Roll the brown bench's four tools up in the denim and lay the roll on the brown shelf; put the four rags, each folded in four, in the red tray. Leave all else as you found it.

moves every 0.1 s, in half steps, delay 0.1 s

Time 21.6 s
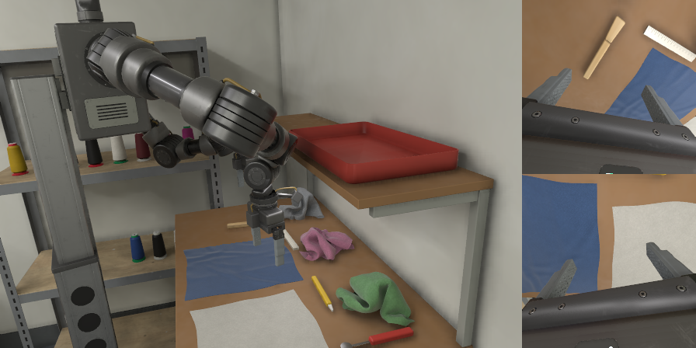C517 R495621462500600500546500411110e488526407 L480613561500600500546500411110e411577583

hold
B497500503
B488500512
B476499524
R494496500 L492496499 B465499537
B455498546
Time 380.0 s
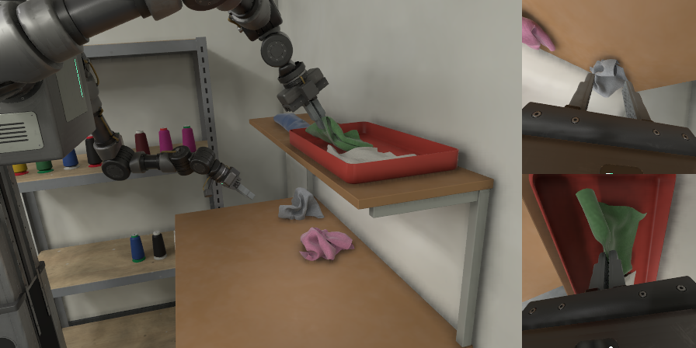C517 R535545479549586511581450531003e476465419 L481621568569571515461518590045e367582572

R494512500498500506500
R494512500498502506500
R494512498500502506500
R494512498500502506500
R496510498500500506500
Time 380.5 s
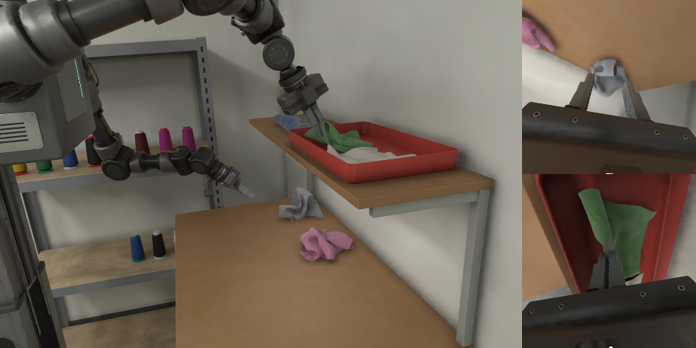C517 R534548479545589510583454531003e477467420 L481621568569571515461518590045e367582572

R496512500500500506500
R496512500500502506500
R494512500500502506500
R494512500500500506500
R496512500500500506500
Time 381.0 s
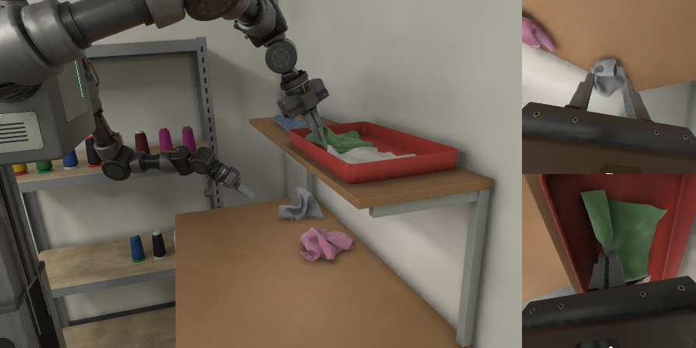C517 R533551479540591509586459530003e477469421 L481621568569571515461518590045e367582572

R498510500
R498506498500502502500
hold
R500500500
hold
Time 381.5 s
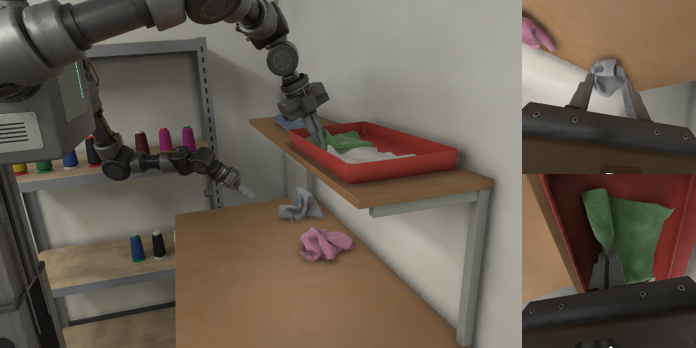C517 R532553479538592509587461530003e478470421 L481621568569571515461518590045e367582572

hold
R498498500498500504510
R494496498497500510513
R482490497497500518500
R474484494494500522500
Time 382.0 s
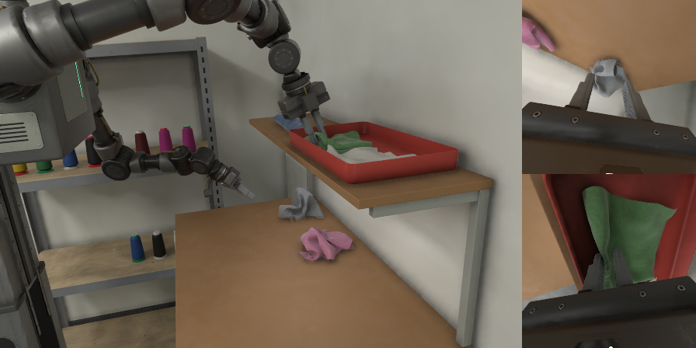C517 R531553478534594507589466530016e477470423 L481621568569571515461518590045e367582572

R476478496495498518500
R482474497
R488470497500500500500
R492468495502502496500e493472489
R494468496502500494500
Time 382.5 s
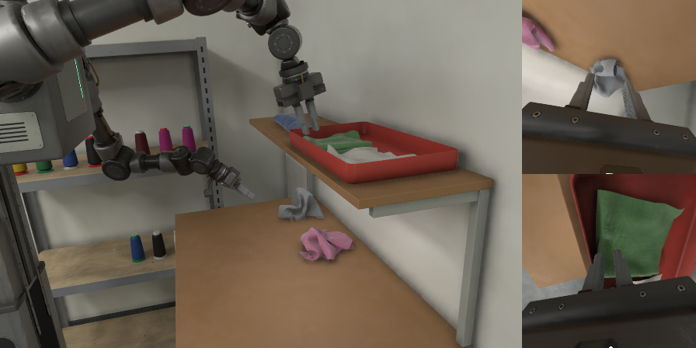C517 R527547478525597505592475532016e476467424 L481621568569571515461518590045e367582572

R492470497500500494500
R490470499500500494500
R488472499503500492503
R486472497503500492500
R482472495503500490506
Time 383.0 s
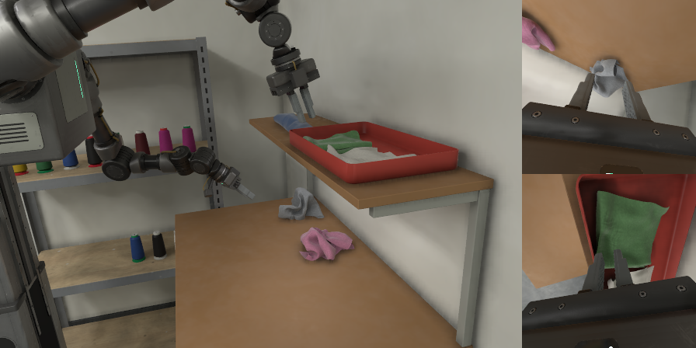C517 R524539477531595507590468531016e474460420 L481621568569571515461518590045e367582572

R480474494501500490500
R480474494501500490508
R484480497503500492500
R488486499502500494500
hold
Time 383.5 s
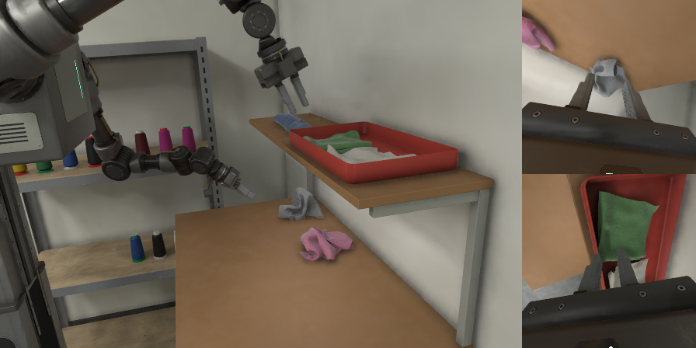C517 R520532476539592509587460530024e473455415 L481621568569571515461518590045e367582572

R498498498
hold
R500500500
R496500500500500500503 L500500500
R477502492504500500500 L508506507502502502500
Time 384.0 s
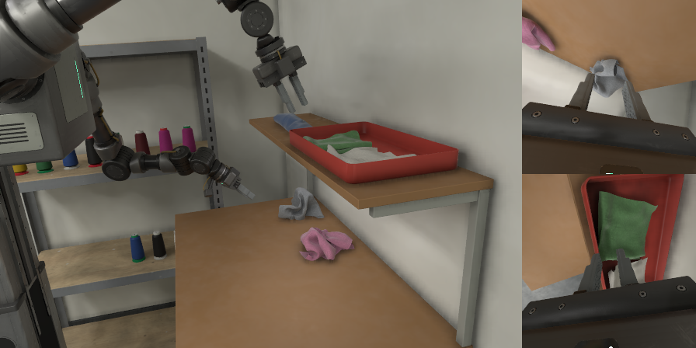C517 R519532476539591509587460530024e472454414 L481621568569571515461518590045e367582572

R455506481508502501506 L517514513502504506497
R432514469514502503500e503498434 L527520520503506508500
R421524464518502505504e504506422 L530524524505506510500
R424530466522502506500e504516420 L530526526505506512500
R434538469524502506503 L528526524503508510497
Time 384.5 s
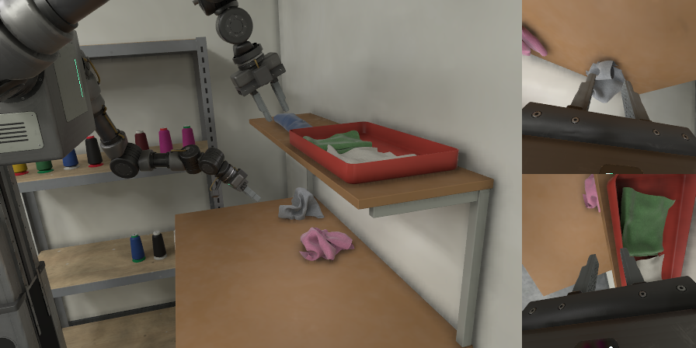C517 R506535471538591516587458525035e473454401 L486625572566574515464514592042e374581573

R446548476525502508500 L528526524503508510500
R456558479527502508500 L524524522503506510500
R463574479529502508500 L525524520501504510500
R467582481531502508504 L523522516501504510500
R469590482533502511500 L521522516503506508500
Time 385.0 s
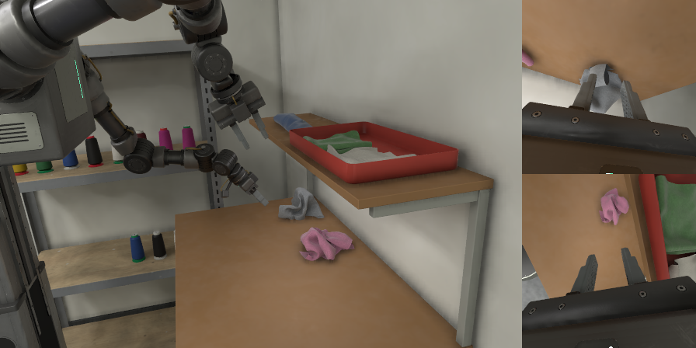C517 R492550464534586539590459512042e476468381 L494633579559580513468508594039e385578574

R473592484535502511500e485626405 L519520513503506508497
R475594486535502511500e471632406 L517518515501504508500
R479592488535502509504e459630411 L517516513502504506500
R483586491535502509500e450620422 L515516513502504506500
R485580491534502507500e447606436 L515514513502504506500
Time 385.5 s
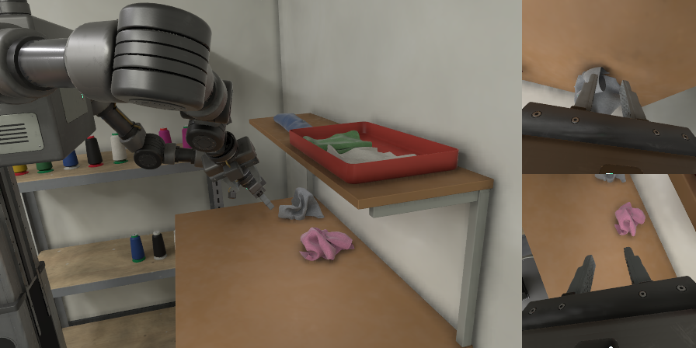C517 R486574460527573563594466498046e471501358 L499638582554583512472504596036e395574574

R485578491534502507500e446598448 L515514511502504504500
R487574491534502507500e451586464 L513512509502504504500
R489576491535502509500 L513510511502504504500
R490576493536502507503 L513510509502504504500
R492576495534502507500 L511510509502504504500
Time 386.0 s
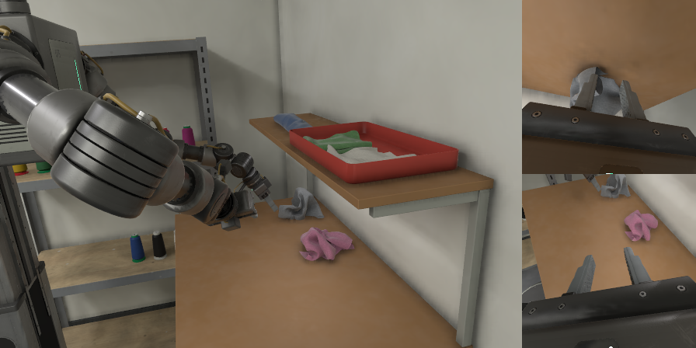C517 R482594458524553581596476487046e459525347 L503641585551586511476502597036e402570573

R492570495532502506500 L510508507502504504500
R494556496528502504500 L508506505
R498538498520500502500 L506504502
R498520500510500501500 L502502502
L500500502500502500500
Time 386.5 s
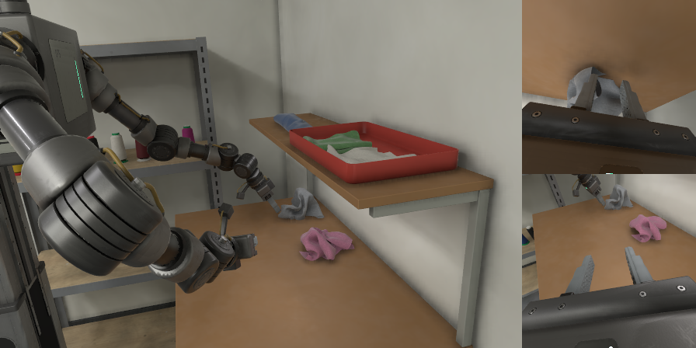C517 R481609457523534591597484482049e451542348 L505643586549587511478500598036e408567572

hold
L500500500
hold
hold
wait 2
L500500498
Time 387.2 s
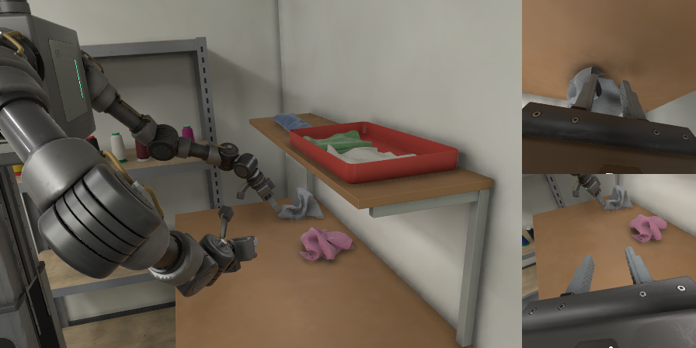C517 R481609457523534591597484481049e450543349 L505643586549587510479500598036e408567572

hold
hold
hold
L500500506500500500503
L499502514500500500510
L501504518
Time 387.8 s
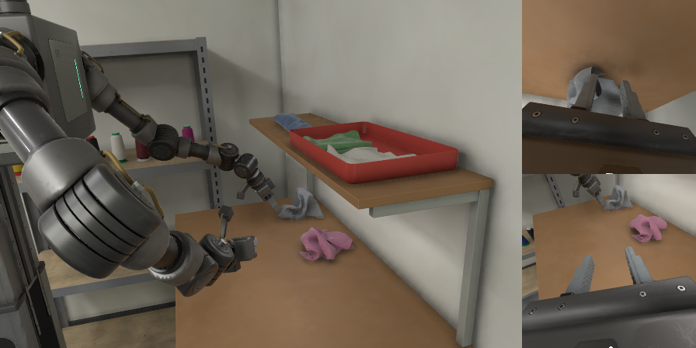C517 R481609457523534591597484481049e450543349 L505643587549587510479500598036e408567572

L505506518500498500507
L509510517
L513512515
L515510509
L514508503
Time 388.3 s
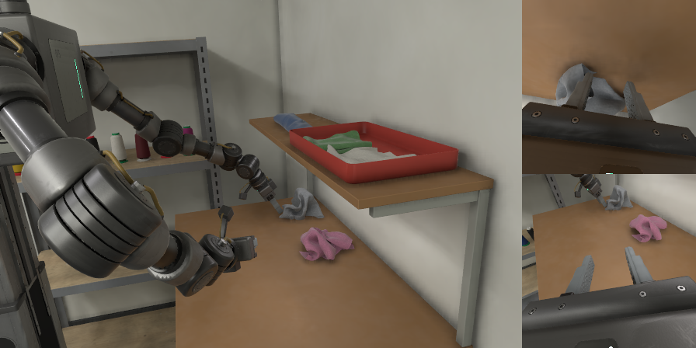C517 R481609457523534591597484481049e450543349 L507645591549587511478500598050e413563572

L511506491
L510502481
L506502474
L506500476
L503502482
